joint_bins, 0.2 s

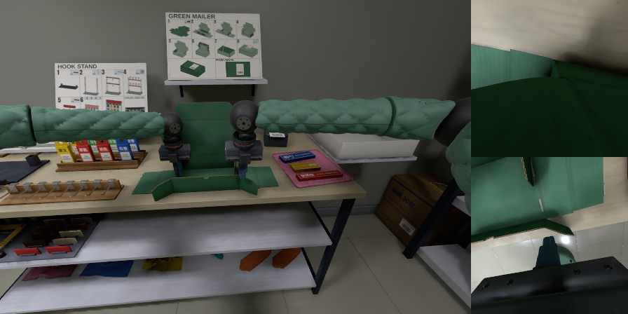R joints 103 39 -96 117 93 -86 77, 680 -74 93, 12 0 -99, 1 -100 0, 0. L joints 106 39 -111 97 100 -77 56, 823 170 19, 2 0 -100, 0 -100 0, 2. Torso joints 452. Base. Head -5 29. Camera 150 -8 457, 87 -7 -49, -8 -100 0

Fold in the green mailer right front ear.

118 128 123 126 133 129 125 1 128 128 128 128 128 128 128 1 127 128 128 128 128 128
